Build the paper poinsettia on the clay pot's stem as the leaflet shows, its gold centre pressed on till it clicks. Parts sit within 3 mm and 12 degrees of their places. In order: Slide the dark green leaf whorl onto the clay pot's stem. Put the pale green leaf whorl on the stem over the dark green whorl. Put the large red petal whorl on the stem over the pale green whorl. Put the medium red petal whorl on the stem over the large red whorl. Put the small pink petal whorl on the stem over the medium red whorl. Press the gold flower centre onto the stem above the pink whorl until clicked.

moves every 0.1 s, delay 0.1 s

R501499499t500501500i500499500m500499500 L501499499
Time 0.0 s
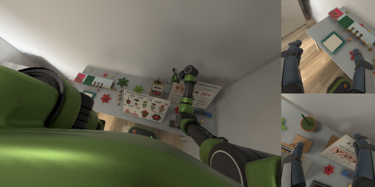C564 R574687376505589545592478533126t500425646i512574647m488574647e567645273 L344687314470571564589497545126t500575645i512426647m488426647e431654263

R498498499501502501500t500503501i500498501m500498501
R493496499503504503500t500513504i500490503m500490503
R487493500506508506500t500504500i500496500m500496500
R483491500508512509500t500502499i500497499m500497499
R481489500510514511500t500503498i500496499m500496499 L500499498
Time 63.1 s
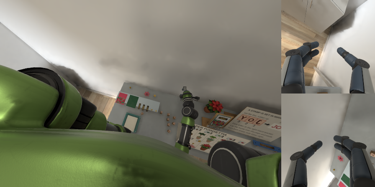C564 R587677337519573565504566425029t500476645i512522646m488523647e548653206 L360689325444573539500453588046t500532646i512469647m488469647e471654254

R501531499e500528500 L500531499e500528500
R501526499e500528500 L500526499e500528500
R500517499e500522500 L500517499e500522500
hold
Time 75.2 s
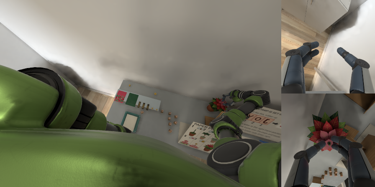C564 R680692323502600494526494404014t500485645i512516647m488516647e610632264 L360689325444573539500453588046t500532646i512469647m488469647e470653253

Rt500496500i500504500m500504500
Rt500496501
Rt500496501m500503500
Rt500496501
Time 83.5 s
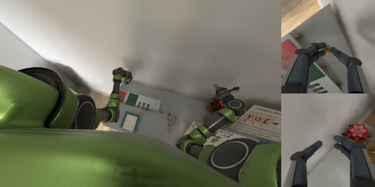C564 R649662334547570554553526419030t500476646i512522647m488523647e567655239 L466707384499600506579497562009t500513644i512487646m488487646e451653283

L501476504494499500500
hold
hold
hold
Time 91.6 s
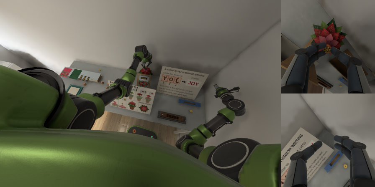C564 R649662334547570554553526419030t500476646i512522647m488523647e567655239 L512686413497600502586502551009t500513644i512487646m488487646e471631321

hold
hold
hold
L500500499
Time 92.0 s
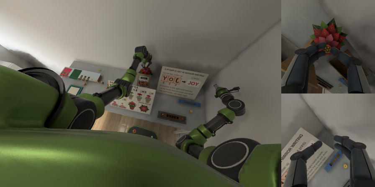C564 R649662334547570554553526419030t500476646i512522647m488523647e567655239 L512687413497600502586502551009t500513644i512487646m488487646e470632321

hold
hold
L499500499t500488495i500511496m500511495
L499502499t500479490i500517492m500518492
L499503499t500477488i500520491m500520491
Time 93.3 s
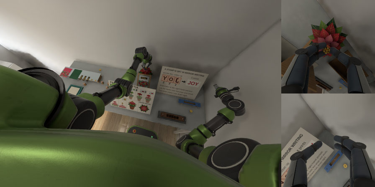C564 R649662335547570554553526419030t500476646i512522647m488523647e567655240 L513690415497600503586501551006t500511643i512488645m488489645e471631323

hold
hold
hold
L498508498t500481490i500518492m500516493
L497503498t500486494i500513495m500512496
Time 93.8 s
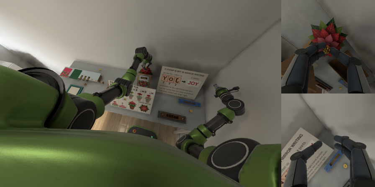C564 R649662335547570554553526419030t500476646i512522647m488523647e567655241 L513690415497600503586501551005t500511643i512487646m488489645e471631323

L498500498t500491497i500509497m500508498
L498497498t500494498i500507498m500506498
L498496498t500496499i500505499m500504499
L498495498t500497499i500504499m500504499
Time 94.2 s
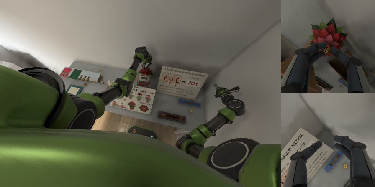C564 R649662334547570554553526419030t500476646i512522647m488523647e567655239 L512689413497600502586502551008t500512644i512487646m488487646e471631321

L498494498t500497499i500503499m500503499
L498494499t500499500i500502500m500501500
L499494499
Lm500502499
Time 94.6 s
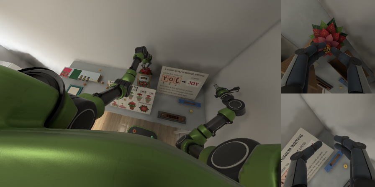C564 R649662334547570554553526419030t500476646i512522647m488523647e567655239 L512688413497600502586502551010t500514645i512486647m488486647e470632321

Li500502499
Lm500502499
hold
Li500501499
Lt500499500i500501500m500501500
L499499499t500501500i500501500m500501500
Lt500502500i500499500m500499500
L499500499t500503500i500497500m500497500
L498494498501500499500t500504500i500496500m500496500
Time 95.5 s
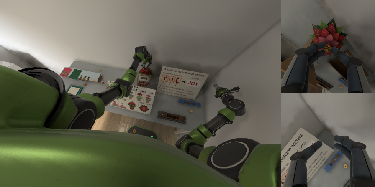C564 R649662334547570554553526419030t500476646i512522647m488523647e567655239 L512687413497600502586502551013t500516645i512485647m488485647e471632321

L498482497502500499500t500507500i500492500m500492500
L493469490507499497500i500494500m500494500
L485456478512498495500
L477452465517498493500
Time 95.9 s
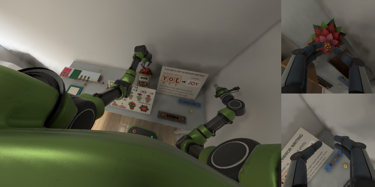C564 R648662334547570554553526419030t500476646i512522647m488523647e567655239 L511681412499600506586498551027t500522645i512478647m488479647e468636315

L470452455520498492500
L467456450522497492500
L465461447523497491500
L463466445523497491500
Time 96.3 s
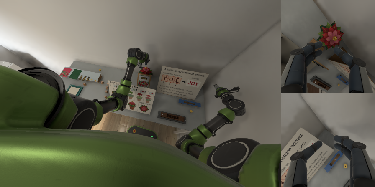C564 R649662334547570554553526419030t500476646i512522647m488523647e567655239 L503667399507596529584479551028t500523645i512477647m488478647e460649294

L461470443523497490500
L460473441523497491500
L459476440522497491500
L463479446519498492500
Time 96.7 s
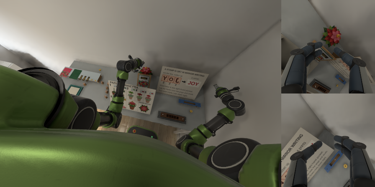C564 R649662334547570554553526419030t500476646i512522647m488523647e567655239 L491657382515584552579458545028t500523645i512477647m488478647e451656265

L469483456514498494500
L478488470509499496500
L487493483
hold
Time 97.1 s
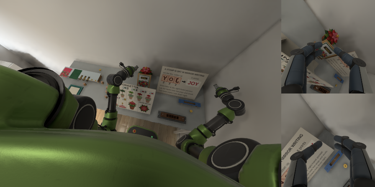C564 R649662335547570554553526419030t500476646i512522647m488523647e567655240 L483651369519574565575446539028t500523645i512477647m488478647e449655248

hold
hold
hold
hold
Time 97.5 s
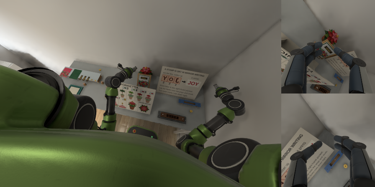C564 R649662335547570554553526419030t500476646i512522647m488523647e567655239 L482651368519573565575446539028t500523645i512477647m488478647e449654246

hold
L499500499
hold
hold
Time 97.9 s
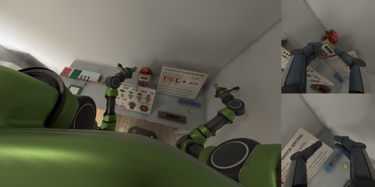C564 R649662335547570554553526419030t500476646i512522647m488523647e567655240 L482651368519573565575446539028t500523645i512477647m488478647e449654246

hold
hold
hold
hold
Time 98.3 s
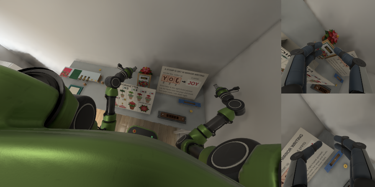C564 R649662335547570554553526419030t500476646i512522647m488523647e567655240 L482651368519573565575446539028t500523645i512477647m488478647e449654246

hold
hold
hold
hold
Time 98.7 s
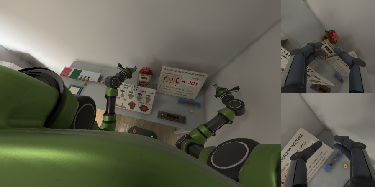C564 R649662335547570554553526419030t500476646i512522647m488523647e567655240 L482651368519573565575446539028t500523645i512477647m488478647e449654246

done
